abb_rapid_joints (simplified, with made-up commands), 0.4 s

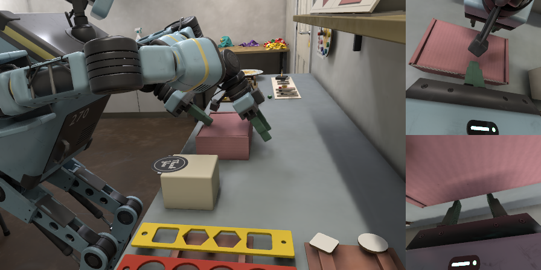R joints 138 17 -106 83 -107 67 72, 679 -64 52, 53 1 -85, -1 100 1, 60. L joints 142 2 -104 112 54 -90 114, 518 -50 77, 77 2 -64, 2 -100 0, 0. Torso joints 276. Base. Camera 687 -851 349, -21 91 -36, 98 20 -7
T_ROB_R: MoveAbsJ [137.8,17.4,-105.7,83.3,-106.9,66.8,71.5], v10, fine, tool0;
T_ROB_R: g_MoveTo 60.0;
T_ROB_L: MoveAbsJ [142.2,2.4,-104.3,111.6,53.9,-90.3,114.4], v10, fine, tool0;
T_ROB_L: g_MoveTo 0.0;
Set_torso [275.6];
Set_base [0.0,0.0,0.0];

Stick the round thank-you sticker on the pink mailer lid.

T_ROB_R: MoveAbsJ [141.9,25.3,-101.1,90.8,-103.6,68.0,71.6], v200, fine, tool0;
T_ROB_L: MoveAbsJ [145.5,14.0,-99.6,120.9,59.8,-89.6,110.2], v200, fine, tool0;
T_ROB_L: g_MoveTo 0.1;
Set_base [0.1,0.0,0.0];
